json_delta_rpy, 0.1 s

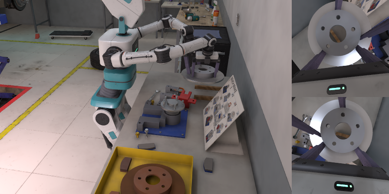R 602 -48 220, -2 28 -96, 100 8 1, 128. L 541 47 219, 24 -13 -96, -49 -87 0, 128. Base. Camera 479 -1690 909, -13 87 -47, 99 15 0

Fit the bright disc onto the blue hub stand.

{"right": {"position": {"x": -0.4, "y": -0.4, "z": -0.1}}, "left": {"position": {"x": 0.4, "y": 0.0, "z": -0.2}, "grip": 0.98}, "base": {"forward": -5.0, "left": 0.3, "turn_left": -2.7}}
